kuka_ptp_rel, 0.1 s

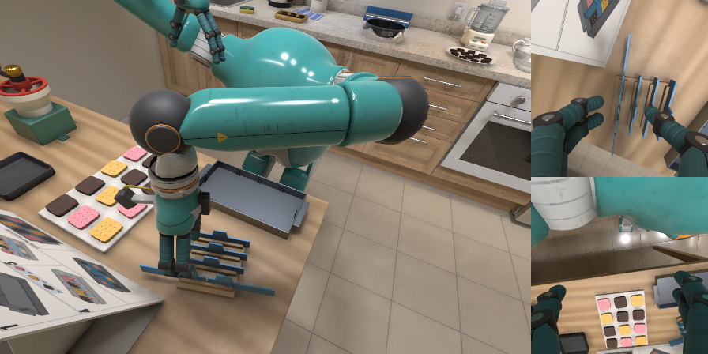R joints 156 78 -59 129 150 -104 9, 226 -158 264, 0 0 -100, 0 100 0, 126, tips 0 -75 146, 12 74 147, -12 74 147. L joints 137 54 -95 75 109 -88 75, 608 140 109, 7 5 -100, -89 -44 -9, 49, tips 0 39 146, 12 -27 147, -12 -27 147. Torso joints 364. Base. Camera 758 337 510, -65 -31 -69, -50 86 8

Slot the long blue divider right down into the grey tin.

R: PTP_REL {A1 -0.04, A2 0.05, A3 -0.01, A4 0.00, A5 -0.03, A6 -0.01, A7 -0.06}
L: PTP_REL {A1 -0.56, A2 -0.13, A3 0.02, A4 0.22, A5 -0.58, A6 0.60, A7 -1.19}
L: GRIP(26.5)
L: SET_thumb({thumb_x 0.0, thumb_y -3.8, thumb_z 0.0})
L: SET_index({index_x 0.0, index_y 3.8, index_z 0.0})
L: SET_middle({middle_x 0.0, middle_y 3.8, middle_z 0.0})
